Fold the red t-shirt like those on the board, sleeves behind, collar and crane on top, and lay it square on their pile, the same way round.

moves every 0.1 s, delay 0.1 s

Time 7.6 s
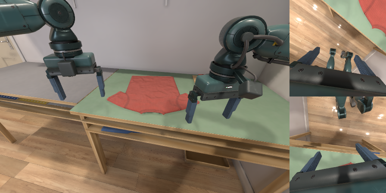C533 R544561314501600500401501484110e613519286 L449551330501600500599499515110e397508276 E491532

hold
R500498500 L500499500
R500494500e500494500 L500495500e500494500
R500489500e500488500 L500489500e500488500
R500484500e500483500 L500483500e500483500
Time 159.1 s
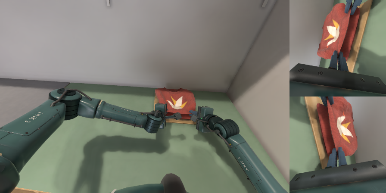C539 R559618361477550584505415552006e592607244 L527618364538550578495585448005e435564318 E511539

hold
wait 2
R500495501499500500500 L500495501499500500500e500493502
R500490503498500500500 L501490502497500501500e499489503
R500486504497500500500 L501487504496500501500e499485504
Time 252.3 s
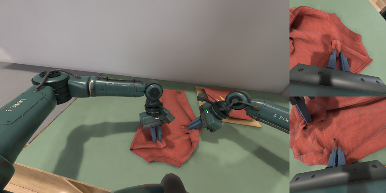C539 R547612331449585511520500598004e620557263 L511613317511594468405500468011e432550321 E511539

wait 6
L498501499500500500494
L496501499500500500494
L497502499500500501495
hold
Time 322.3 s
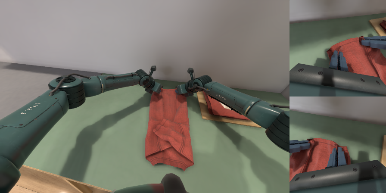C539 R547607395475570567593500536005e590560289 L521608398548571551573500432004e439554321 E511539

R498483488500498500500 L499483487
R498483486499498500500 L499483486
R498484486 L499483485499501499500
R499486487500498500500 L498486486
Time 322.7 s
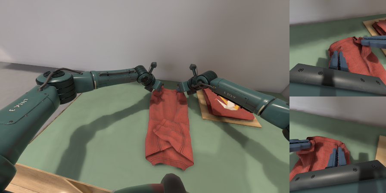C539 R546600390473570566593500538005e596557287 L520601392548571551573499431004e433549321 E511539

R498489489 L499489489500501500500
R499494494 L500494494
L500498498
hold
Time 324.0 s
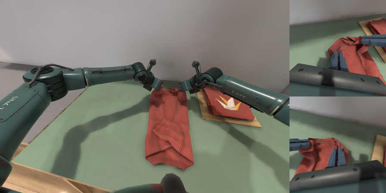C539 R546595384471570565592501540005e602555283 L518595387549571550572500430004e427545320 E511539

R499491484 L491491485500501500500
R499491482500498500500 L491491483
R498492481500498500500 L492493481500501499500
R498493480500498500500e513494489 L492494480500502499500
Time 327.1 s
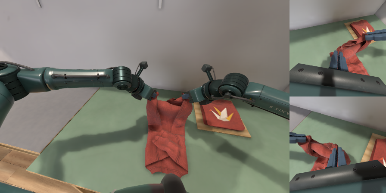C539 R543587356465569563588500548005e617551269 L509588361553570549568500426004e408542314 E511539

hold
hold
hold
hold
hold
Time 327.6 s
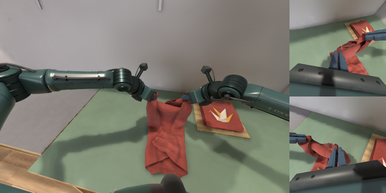C539 R543588356465569563588500548005e617551269 L509589361553570548568500426004e408543314 E511539

hold
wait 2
R500500495500499500500 L499500496500501500500
R499500490500498499500 L498500491500502500500
R498500487500497499500 L498500487501503500500
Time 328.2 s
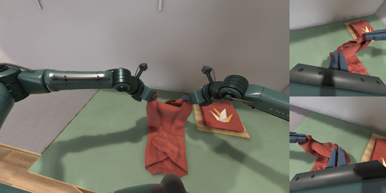C539 R543588354465570563587500549005e618551268 L509589359553570548566500425004e407543313 E511539

R497501486500496499500 L498501486501504501500
R497503484500496499500 L497503484500504501500
R497505483500496499500 L497504482500504501500
R498506481500495499500 L497506481501504501500
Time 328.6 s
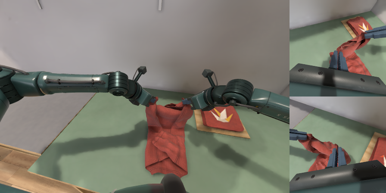C539 R542589347462570561584499554005e620552264 L508590352555570545562502422004e404543311 E511539

R497507480500495499500 L496507480501504501500e491502495
R497509478500495499500 L496509479500505501500e492502495
R496511477500494499500 L496510478501505501500e493504495
R497513477500494499500 L496513477501505501500e493505495
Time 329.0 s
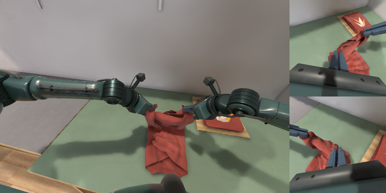C539 R540593338459570558579497561005e623553259 L506594343557570542556504418004e400545309 E511539

R496514477500495498500 L496514476501505501500
R497516477500495498500 L496516476500505501500
R497518476500494499500 L496517477500505501500
R497519477500494499500 L497518477501506501500
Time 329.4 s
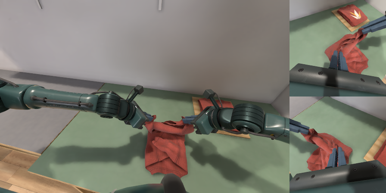C539 R539600327455571554574495567005e625555254 L504601332559571539550506413004e397548307 E511539

R497520478500494498500 L496519478501506501500
R496520478500495498500 L496521479501505501500
R497521479500495499500 L497521479501505501500
R497522481500495499500e502505492 L497520480500505501500
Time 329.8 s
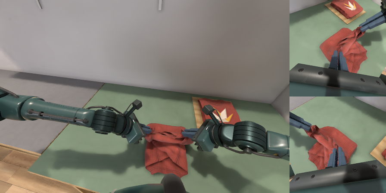C539 R538609318453572551568493573005e627558249 L503610323561571535542508410004e395554304 E511539

R497521482500495499500e501504494 L497520482500504501500
R498520483500495499500 L497520485501504501500
R499520485500495499500 L498520486501504501500
R498519487500496499500 L498519488501504501500e500509497
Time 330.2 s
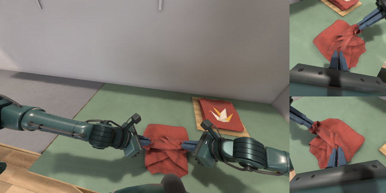C539 R537618311450572547562492578005e627561246 L501619316562572532536510407004e395559302 E511539

R498518489500497499500 L498517489500503501500e500507498
R498515491500497499500 L498515491500503500500e500505498
R499513493500497499500 L499512492500503500500e500505498
R500507496 L499507495
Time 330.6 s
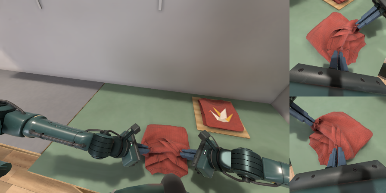C539 R536625307449573545559491580005e627563245 L501626311563572529532510406004e394562301 E511539

hold
R500500500
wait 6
R499499499 L502499499
R498498498 L504498498
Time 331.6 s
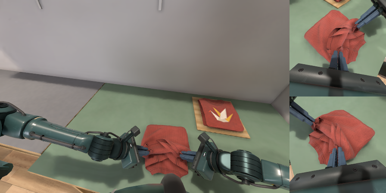C539 R536625306449573545559491581005e627563245 L501626311563572529532510406004e395563301 E511539

R498498497 L505498497
R498498496 L506498496
R497499496 L507499496
R497500496 L507500496501500501500
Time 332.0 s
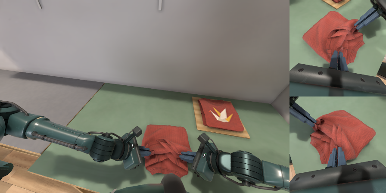C539 R535624305449573545559491581005e627564244 L503625310563572529531510406004e397564303 E511539

R497501496 L507501495
R497502495 L506501495500500500500
R496503495 L506502496
R497504496 L506504497
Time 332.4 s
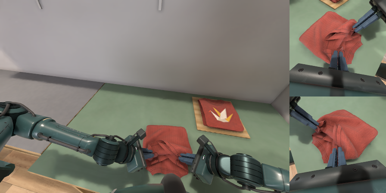C539 R534625303449573545559491581005e626565244 L506626308563572529531511406004e400567304 E511539

R498504497 L505504497
R498504498 L504503497
R499502499 L502502499
L501501500
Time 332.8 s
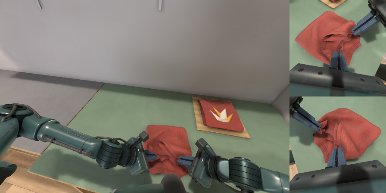C539 R533627302449573545559491581005e626567244 L508627306563572529531511406004e402569304 E511539

hold
hold
R500500497499499499509 L499501497499501501509
R501501494498498500500 L498501494499502501500
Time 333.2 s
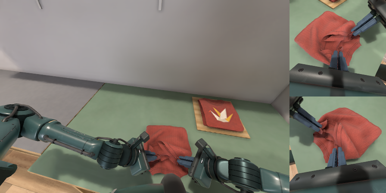C539 R533627302449573545558491581005e626566244 L508628306562573529531511406005e402568305 E511539

R501501492498497500500 L497501492499502501500
R501501490498497500500 L496501491498502501500
R501501489498497500500 L496501490497503501500
R502502489498497500500 L497501489497503501500
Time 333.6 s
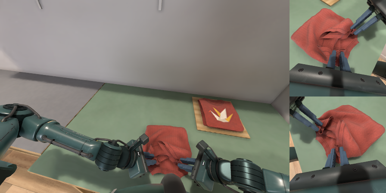C539 R533627298447575541555494583014e627564242 L507628303562574525528509404013e401568304 E511539

R502502489498497500500 L497502488497503501500
R501501488498496501500 L496502488497504501500
R501501488498496501500 L496501488497504501500e498494501
R501502488497497500500 L496501488497503501500e499494502
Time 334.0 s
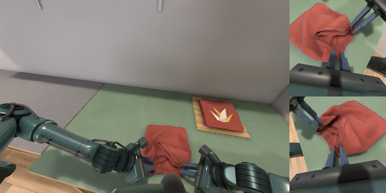C539 R534628293445575536550496586014e628562240 L505629298562576518523505403013e400566304 E511539

R501502489497497500500 L497502489497503501500
R501501490498497500500 L497502491498503501500
R501501492499497500500e502494499 L497501492498502501500
R501501493499498500500 L497501493498502501500
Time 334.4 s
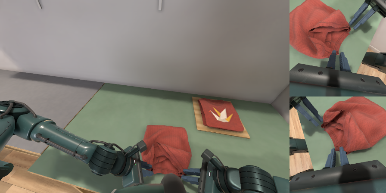C539 R534628288443577530547499589014e629560239 L504629293562578513518501402013e400565304 E511539

R501501496499499500500
hold
L500500499
hold
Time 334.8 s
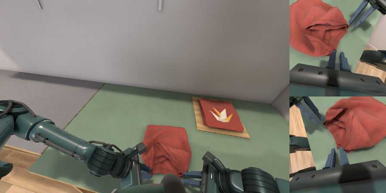C539 R535629287443577529545500589014e629560238 L503630291561578511517500401013e400565304 E511539

hold
hold
R502493498 L498493499
R504487496 L495487498
R504487497499499499500 L495487498500501500500
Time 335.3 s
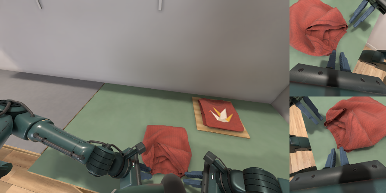C539 R536626286443577529545500589014e630558237 L502627291561578511517500401013e398563304 E511539

R504489500499498499500 L496489500499502501500
R504490503498497498500 L497491503499503502500
R504491504498497498500 L498491504499503502500
R502494503 L499494503
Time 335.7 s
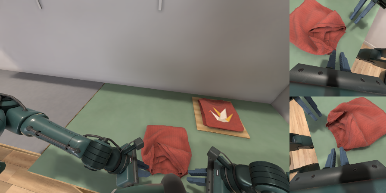C539 R537621286444579525542501591014e631555237 L501622292560580507513499401013e397557305 E511539

hold
hold
R501496505498499499534 L500497506499502502535
R503492511497497499500 L500493512498504504500
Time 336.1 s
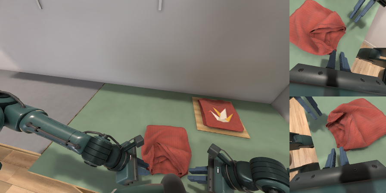C539 R538620287444580523541502591015e631554238 L501621293559580506512498401017e398555306 E511539

R503491518497496498500 L502491517498504504500
R503491522497496497500 L504491520498504504500
R502492526497496497500e494494524 L505493525498504504500
R502493529497496498500e492494526 L507494528498505503500
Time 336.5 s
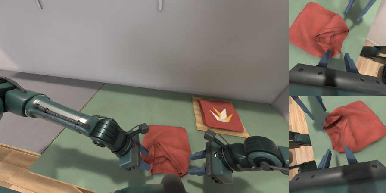C539 R539616297446583516535505593048e629552246 L502617302554584500506496400048e402545310 E511539

R502495533497496498500e490495528 L509495531498505503500
R501496536497496497500 L510496534498504504500
R500498538497495497500 L511498536498505504500
R500500539497495497500 L512500536497505504500e521497510
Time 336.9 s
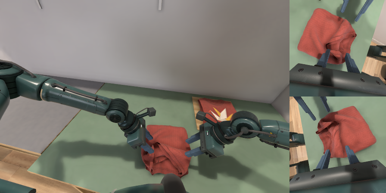C539 R539615312449585508529508595048e623550259 L507615317550586493499493400048e409539314 E511539

R500502538497495497500 L512501535497505503500e523501510
R500504537497496497500 L512503535498505503500e522507509
R499506535497496497500 L512506532498504503500
R499508532497496497500 L511507530498504503500
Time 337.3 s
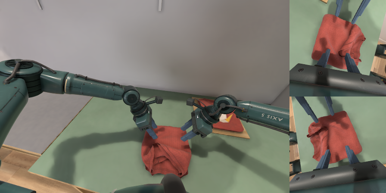C539 R539616328452588500522512597048e614552272 L512617332545588486492488401048e420542318 E511539

R500508529498496497500 L509507527499504503500
R500510524498496497500 L508509523499504504500
R500510520498496498500 L507510519499504503500
R500510516498497498500 L505511515499503502500
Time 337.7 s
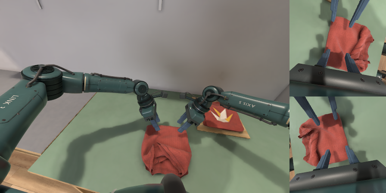C539 R539620339456589493516515597048e604554281 L516620342540590481487485402048e429547321 E511539

R500511512499498498500 L504511511499502502500
R499511508 L503511508
R500511505 L502510505
R500509503 L500509503
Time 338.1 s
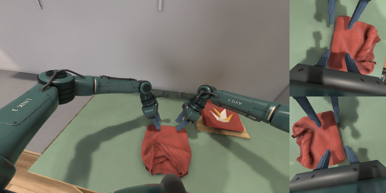C539 R539625343457590492515516598048e599557285 L517625346538590479485483403048e434551321 E511539

R500505501
hold
hold
L500500500
L500501500
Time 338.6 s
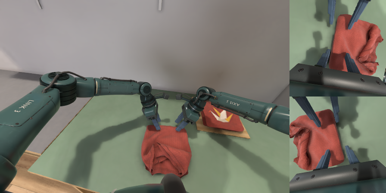C539 R539626344457590492515516598048e599557285 L517626346538590479485484402048e435551321 E511539

R499504498 L500504500
R499508497 L500507499
R499510496 L500509499e502502500
R499509497 L500510499e502502500
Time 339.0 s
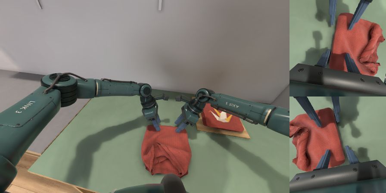C539 R538629343457590492515516598048e599559284 L517629346538590479485484402048e435552321 E511539

R500507498 L500509500
R500505499 L500508499500500499500
hold
R499501500499500500500 L500501500
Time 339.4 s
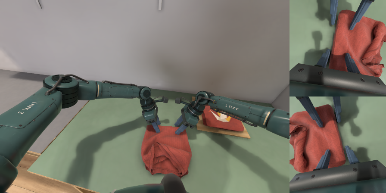C539 R538631342457590492515516598048e599560284 L517631345538590479485484402048e436554321 E511539

hold
hold
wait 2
R501503500 L500503500
R501505500 L500506500
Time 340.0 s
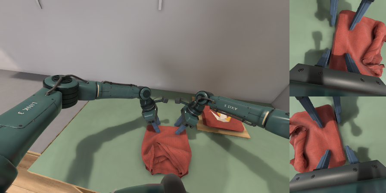C539 R538631342457590491515517597048e598560284 L517632346538590479485484402048e436554321 E511539

R500507500 L500507500
R500506500 L500506500
R500504500
R500501500
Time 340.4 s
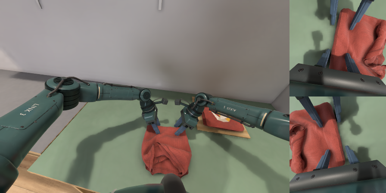C539 R538634342457590491515517597048e598561284 L517634345538590479485484402048e436556321 E511539

hold
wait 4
R500501500 L500501500
R500502500 L500502500
R500502500 L500502500
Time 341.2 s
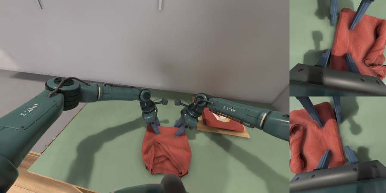C539 R538634342457590491515517597048e598561284 L517635346538590479485484402048e436556321 E511539

hold
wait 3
R500501500 L500501500
R500502500 L500502500
R500502500 L500502500
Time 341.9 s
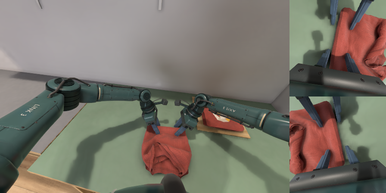C539 R538634342457590491515517597048e597562284 L517635346538590479485484402048e436556321 E511539

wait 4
R500502500 L500502500
R500503500 L500503500
hold
hold
hold
